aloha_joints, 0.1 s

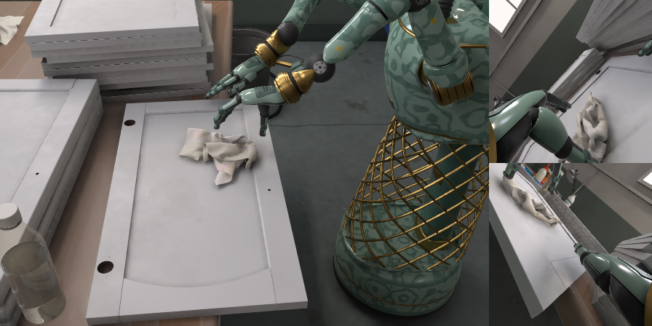R joints 111 10 63 83 60 37 -107, 523 49 10, 26 14 -95, 85 44 30, 20, tips 47 87 62, 22 120 82, 3 118 97. L joints 154 1 -15 107 -35 14 36, 514 259 74, 36 5 -93, -92 -13 -36, 81, tips 13 11 103, 18 -86 105, 3 -89 106. Torso joints 419. Camera 504 1092 642, 0 -78 -62, -100 0 0
[2.689, 0.023, -0.257, 1.869, -0.608, 0.240, 0.623, 1.00, 0.013, 0.011, 0.103, 0.018, -0.086, 0.105, 0.003, -0.089, 0.106, 1.943, 0.170, 1.105, 1.451, 1.042, 0.642, -1.874, 0.24, 0.047, 0.087, 0.062, 0.022, 0.120, 0.082, 0.003, 0.118, 0.097, 0.419]

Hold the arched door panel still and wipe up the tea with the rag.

[2.821, 0.149, -0.190, 1.824, -0.706, 0.055, 0.596, 1.00, 0.013, 0.011, 0.103, 0.018, -0.090, 0.104, 0.003, -0.089, 0.106, 2.065, 0.223, 1.124, 1.542, 1.170, 0.682, -1.929, 0.27, 0.047, 0.087, 0.062, 0.022, 0.121, 0.082, 0.003, 0.124, 0.090, 0.419]
